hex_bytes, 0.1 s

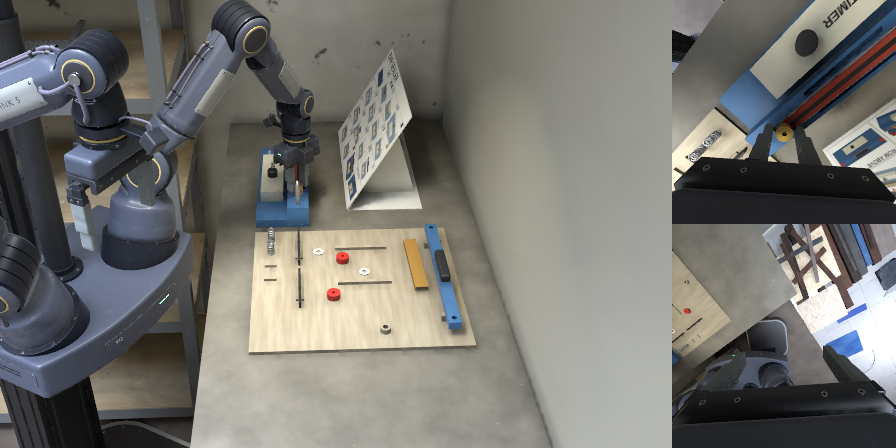R -292 618 918, 0 100 0, -45 0 -89, 110. L -91 1050 1715, 0 100 0, 71 0 71, 31. Base. Camera 1138, 0 56 83, 100 0 0

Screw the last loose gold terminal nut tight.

8008008008008008000007FB7FD7FB802809558B70800800800
